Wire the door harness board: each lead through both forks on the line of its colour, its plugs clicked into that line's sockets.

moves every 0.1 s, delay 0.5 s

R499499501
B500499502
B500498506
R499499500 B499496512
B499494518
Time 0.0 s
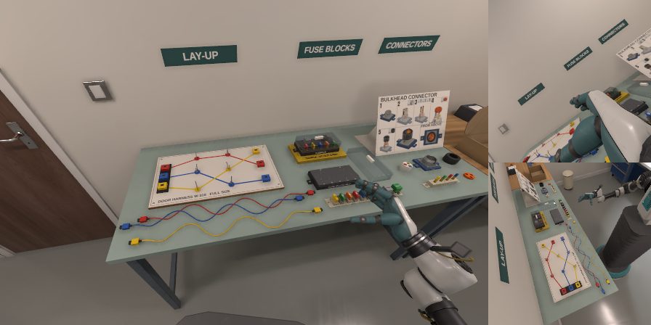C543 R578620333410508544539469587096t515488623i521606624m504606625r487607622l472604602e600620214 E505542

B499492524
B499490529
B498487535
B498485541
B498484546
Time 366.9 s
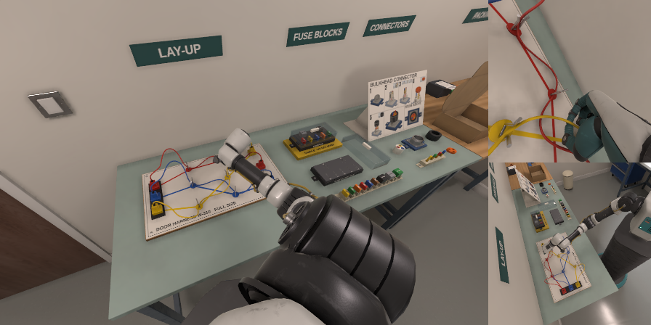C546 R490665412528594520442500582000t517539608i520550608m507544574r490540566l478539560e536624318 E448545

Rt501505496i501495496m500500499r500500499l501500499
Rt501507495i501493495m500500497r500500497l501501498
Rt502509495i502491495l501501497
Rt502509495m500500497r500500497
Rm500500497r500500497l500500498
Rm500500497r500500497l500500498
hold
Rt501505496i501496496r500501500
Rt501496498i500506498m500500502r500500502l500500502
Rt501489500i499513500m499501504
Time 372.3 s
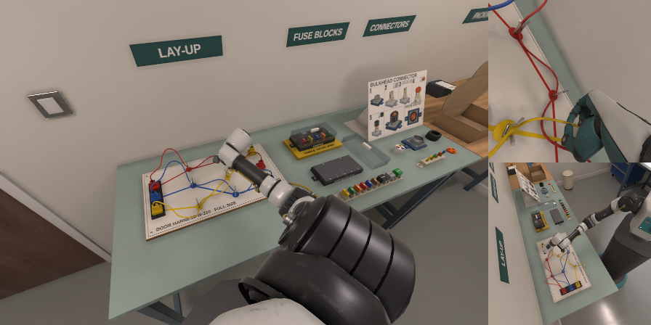C546 R490665412526595518441500581000t518537607i519551608m507544564r490541557l478541552e538624318 E448545

R499504499
hold
R500499499
hold
hold
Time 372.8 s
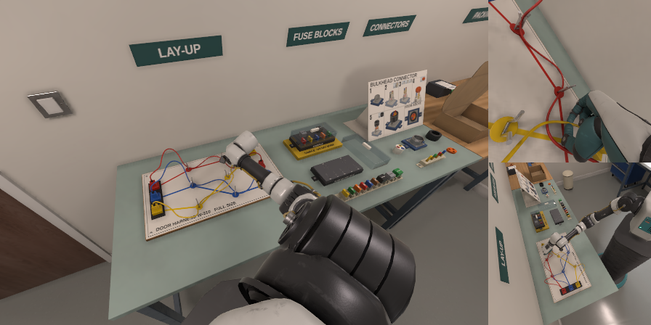C546 R490674414516598513439500579000t518537607i519551608m507545563r490543556l478542551e538622319 E448545

hold
R500496499504498502500
R501493498509496505500
R502490498514494510500
R503488497517492512500
R503489497515492511500
R501491497512494509500
R500495498507497505500
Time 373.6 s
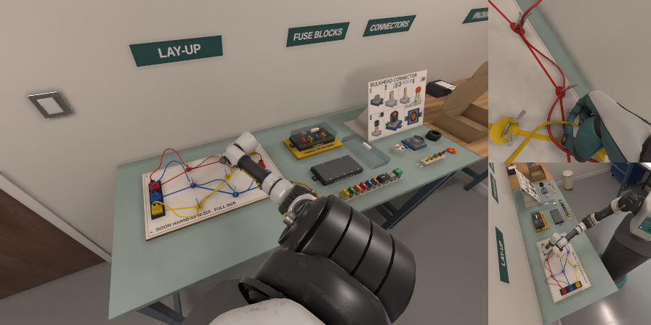C546 R490674414515598514439498579000t518537607i519551608m507545563r490543556l478542551e538623319 E448545

hold
hold
hold
hold
hold
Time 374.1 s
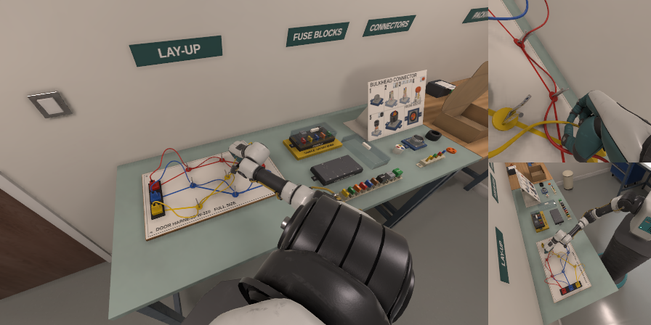C546 R490670414496593538433470568000t518537607i519551608m507545563r490543556l478542551e552621314 E448545

R499497499498501499500
R499495499496503496500
R498492499494505494500
R498491499492507492500
R498493499492506493500
R498494499494505494500
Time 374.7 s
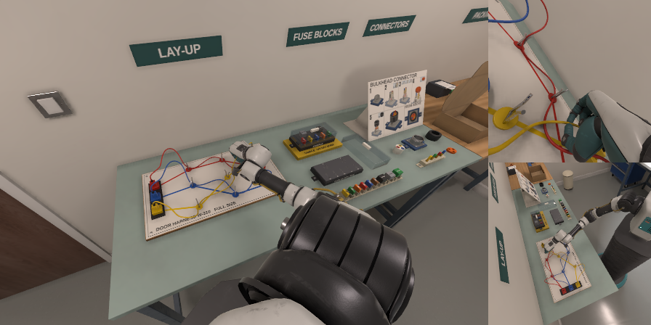C546 R490670414495592540433467567000t518537607i519551608m507545563r490543556l478542551e553621313 E448545

hold
hold
hold
Ri501492495
Rt499501499i500500498m500500502r500499502l500499501
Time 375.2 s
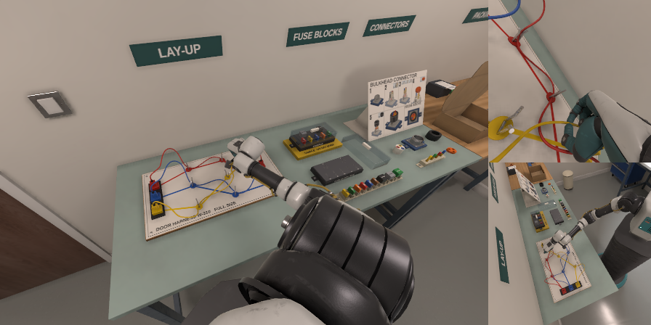C546 R490667414507595529437482575000t518537607i519551608m507545563r490543556l478542551e549621316 E448545

Rt498490502i497514500m500499506r500499503l501497503
Rt497481501i494524500m500497509r500498508l501498507
Rt498481502i496523500m500499509r500499505
Rl500500504
Rt500496499r500500502
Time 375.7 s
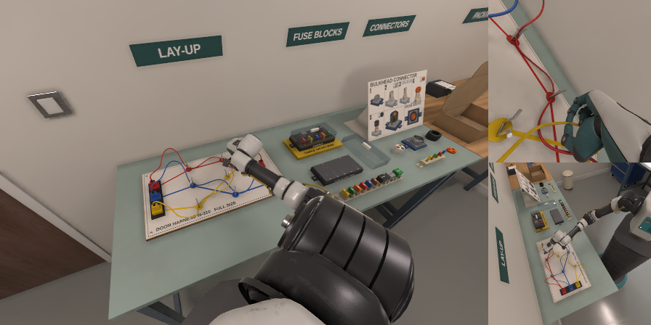C546 R490667413510596528438484577000t519537607i523551608m507545563r490543556l478542551e547622316 E448545

Rt499499498l500500502
Rt500499499r500500502
Rr500500502
hold
hold
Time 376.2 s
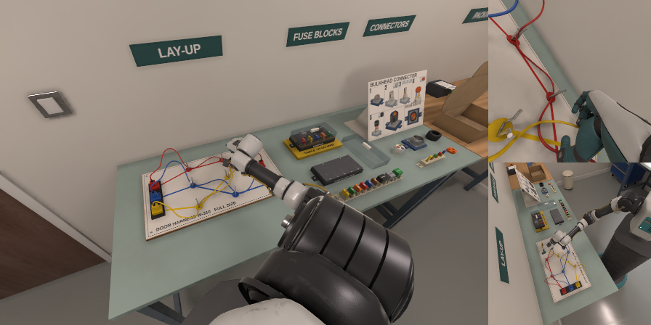C546 R490667413510596528438484577028t516517608i516578608m507543574r490541563l479539558e547622316 E448545

R499492497
R498484495
R497475492
R497470491499499500500
R497468489497494501500
R497470489494488503500
R497477489491482504500
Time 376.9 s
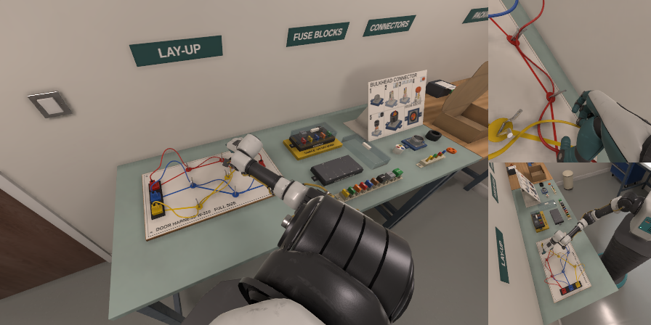C546 R490666413510596528438484577030t516516607i516578608m507543574r490540566l479539560e548621316 E448545

R498485490489478505500
R498490491488477506500
R498491492488477506500
R497490493488477506500
R497490493488476506500
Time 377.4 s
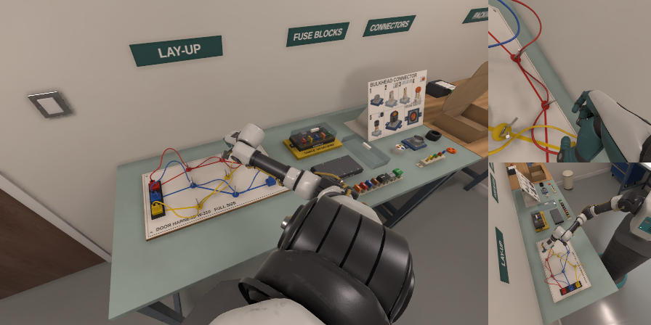C546 R489653409506597525432486572030t516516607i516578608m507543574r490540566l479539560e557612321 E448545

R496490492487476507500
R496491491488477507500
R496492492490480506500
R497493494493485504500
R498496495496492502500
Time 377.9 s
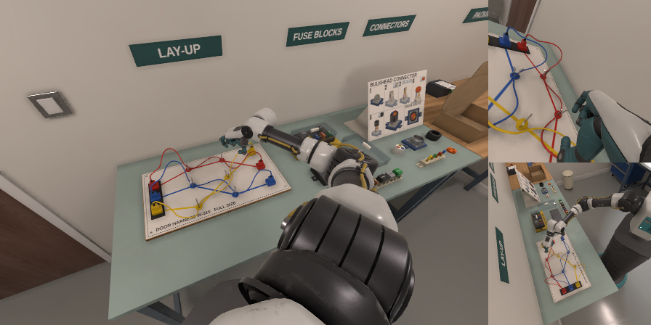C546 R487649404492600505411491544030t516516607i516578608m507543574r490540566l479539560e562596329 E448545

hold
hold
hold
hold
R499502499500505498500t502511499i501489500
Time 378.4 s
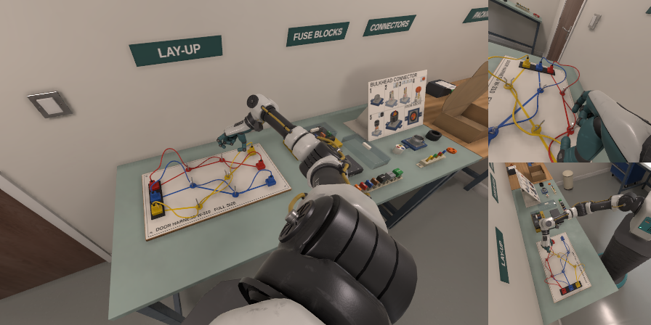C546 R486645400484597483402486512030t516516607i516578608m507543574r490540566l479539560e548599335 E448545

R498508500500511497500
R498515500499518495500t501509499i500495499
R498519501499524494500t499499500i500497500
R498522501499527493500t499497500
R497521501500526493500t500499500
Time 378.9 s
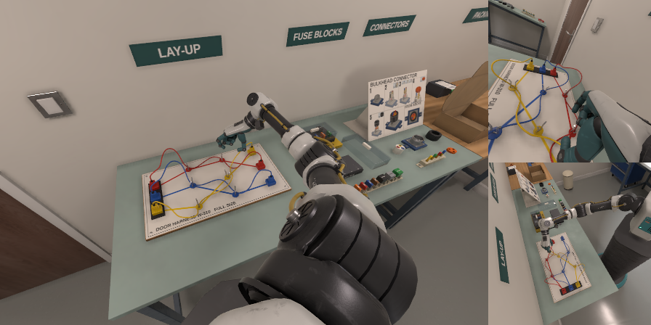C546 R486645400484597481402486510030t516516607i516578608m507543574r490540566l479539560e547599335 E448545

R497517500500522495500t501503500
R497512500500516496500t500501500i500498499l500500499
R499506500500509498500t500503499i501495498m500500498r500500498l500500498
R499501499t500501500i500499500m499500500r499500500l501500500
Ri500502500m500500501r500500501
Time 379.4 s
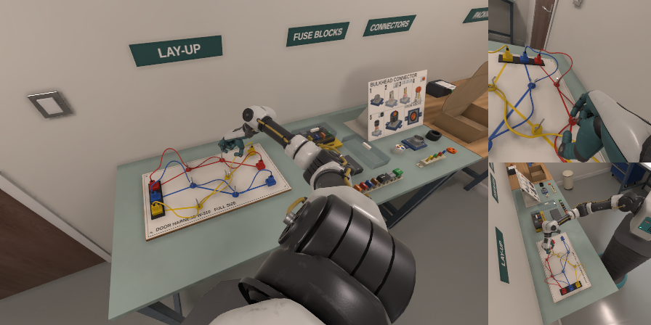C546 R485653401487598484409495541016t516524606i517568608m507543574r490540566l479539560e553602331 E448545

Rr500500501l500500501
Ri500501500
R500499499499497500500t501501500
R500500499498493500500
R500502499496486501500t500501500
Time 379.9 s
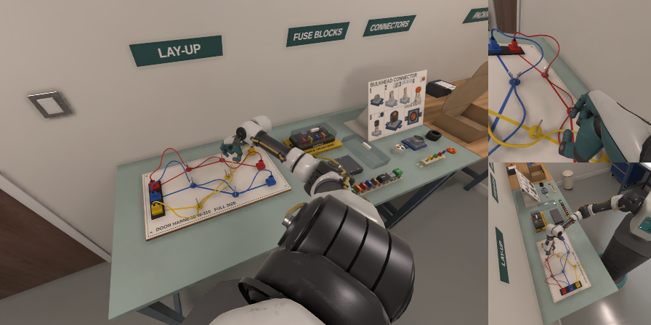C546 R484659402489598487421499561011t517527606i518564607m506543573r490540565l479539559e553608327 E448545

R500503499495480502500
R499503500494476503500
R498503499494477503500
R498504498495478502500
R499511495496483501500
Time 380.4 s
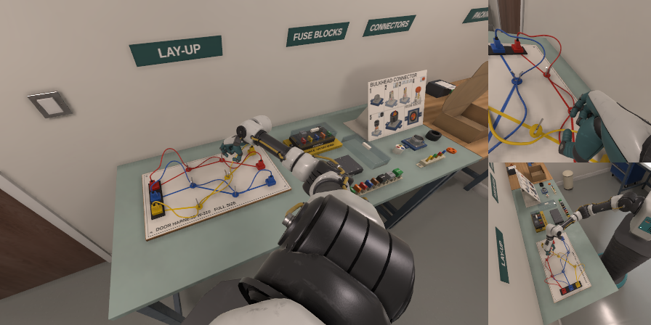C546 R484659402490598485418500558012t518527606i518566607m507543574r490540566l478539560e552608328 E448545

R498518492497488501500
R499522489498493500500
R499521489500497500500
R501515491
R502509494
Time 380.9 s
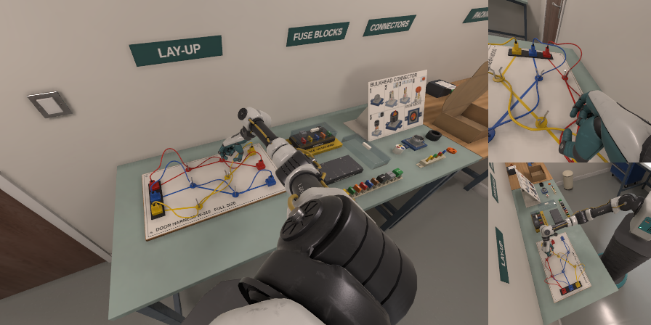C546 R484662401493596472403500525012t517528606i518566607m507543574r490540566l478539560e533605335 E448545

R501502496
hold
hold
hold
hold
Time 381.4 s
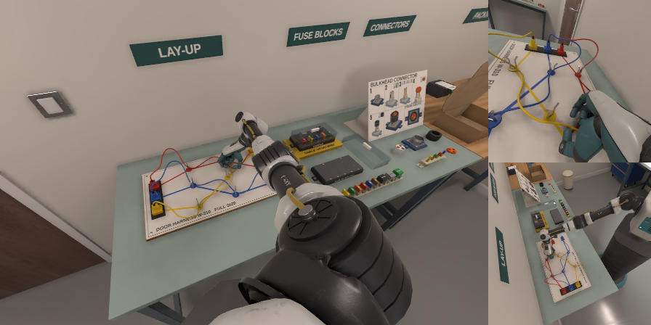C546 R484672398496595469401500513012t517528606i518566607m507543574r490540566l478539560e519601338 E448545

Rt500504500i500495500
hold
Rt500504500i500495500
Ri500495500
Rt500502500i500495500
Rt500502500i500495500
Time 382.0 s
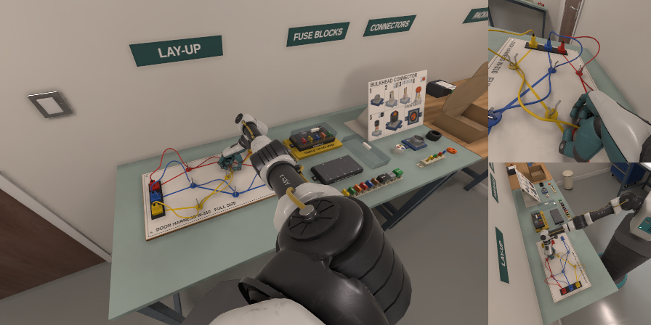C546 R484674398496595469401500513012t517528606i518566607m507543574r490540566l478539560e518600339 E448545

Rt500503500i500495500
Rt500503500i500495500
Rt500503500i500495500
Rt500503500i501495499
Rt500503500i501495499
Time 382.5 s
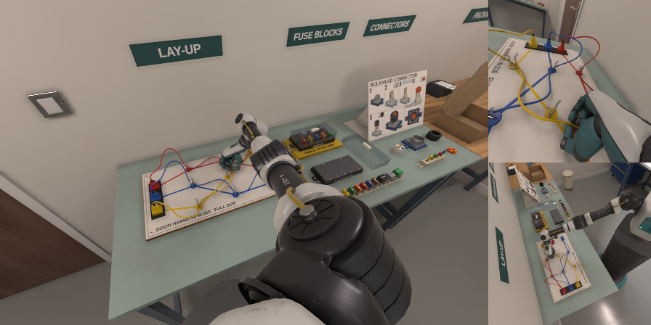C546 R484674398496595469401500513002t517533607i518558608m507543574r490540566l478539560e518600339 E448545

Rt500504500i501496499
Rt500505499
Rt500503499i500499499
Rt500504497i500496497m500500499r500500499l501500499
Rt501507496i501493495m500500497r500500497l501500497
